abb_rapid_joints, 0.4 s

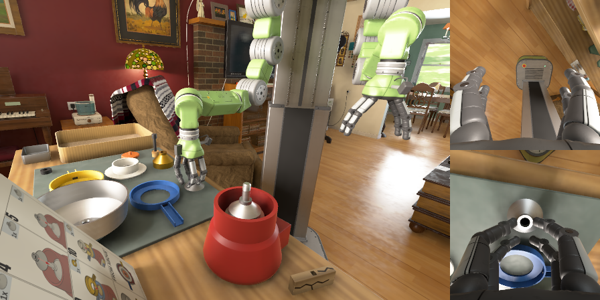R joints 35 -12 28 77 143 113 53, 368 -402 39, 0 0 -100, 58 82 0, 23, tips 18 -19 147, 18 20 147, -18 15 146, -18 -17 146. L joints -14 -48 84 78 115 154 -140, 368 123 245, 0 0 -100, 0 -100 0, 126, tips 18 74 147, 18 -74 147, -18 -74 147, -18 74 147. Torso joints 802. Base. Camera 1024 -211 395, -93 -11 -34, -13 99 4
T_ROB_R: MoveAbsJ [35.3,-12.3,28.3,76.8,142.7,113.1,52.8], vmax, fine, tool0;
T_ROB_R: g_MoveTo 23.0;
T_ROB_R: Set_thumb [18.3,-18.9,146.7];
T_ROB_R: Set_index [18.4,20.1,146.9];
T_ROB_R: Set_middle [-18.4,14.8,146.5];
T_ROB_R: Set_ring [-18.4,-16.9,146.4];
T_ROB_L: MoveAbsJ [-14.5,-47.5,84.0,78.4,115.2,153.5,-140.3], vmax, fine, tool0;
T_ROB_L: g_MoveTo 126.1;
T_ROB_L: Set_thumb [18.4,74.0,146.6];
T_ROB_L: Set_index [18.4,-74.1,146.5];
T_ROB_L: Set_middle [-18.4,-74.1,146.5];
T_ROB_L: Set_ring [-18.4,74.1,146.5];
Set_torso [801.7];
Set_base [0.0,0.0,0.0];

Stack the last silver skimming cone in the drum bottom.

T_ROB_R: g_MoveTo 25.0;
T_ROB_R: Set_thumb [18.3,-20.2,146.3];
T_ROB_R: Set_index [18.4,21.0,146.5];
T_ROB_R: Set_middle [-18.4,8.9,146.5];
T_ROB_R: Set_ring [-18.4,-10.6,146.4];
Set_base [0.0,0.1,0.0];
